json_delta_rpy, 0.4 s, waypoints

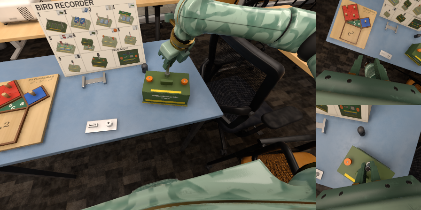R 555 -147 135, 32 16 -94, 45 -90 0, 13. L 364 333 357, 34 6 -94, 12 -99 -2, 34. Base. Camera 171 -16 470, 53 -13 -84, -23 -97 0

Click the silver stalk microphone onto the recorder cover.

{"right": {"position": {"x": 0.2, "y": -0.3, "z": -11.2}, "rotation": {"roll": -0.1, "pitch": 0.3, "yaw": 0.0}, "grip": 0.00}, "left": {"position": {"x": 0.9, "y": 0.0, "z": -0.4}, "rotation": {"roll": 0.0, "pitch": 0.1, "yaw": 0.0}}, "base": {"forward": -0.1, "left": -0.1, "turn_left": 0.0}}
